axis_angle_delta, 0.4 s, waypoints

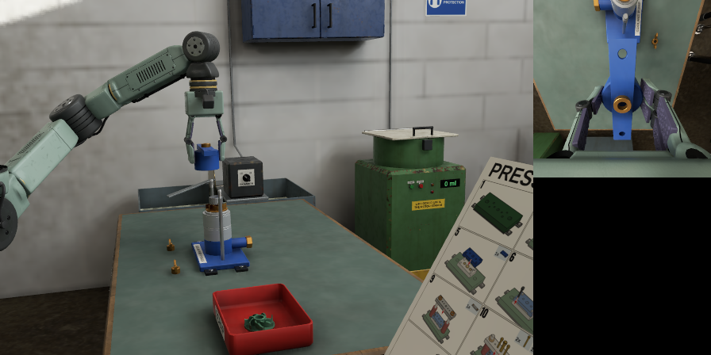R 693 146 199, 0 0 -100, -100 -3 0, 57. Base. Camera 582 -1113 370, 19 96 -18, 98 -20 -3

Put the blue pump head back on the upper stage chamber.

position: 0.1 -14.4 0.2; rotation: -0.04 0.26 -0.96 0.1; gripper: 4.7
base: 0.0 0.0 0.0
